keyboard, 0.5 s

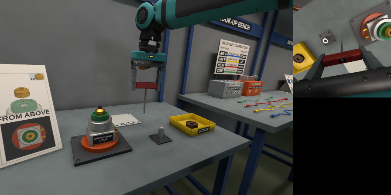R 4 90 512, -1 100 0, -95 -1 -30, 79. Camera 306, 2 24 97, 100 -7 0

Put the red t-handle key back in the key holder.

> d55 f39 w18 q9 x11
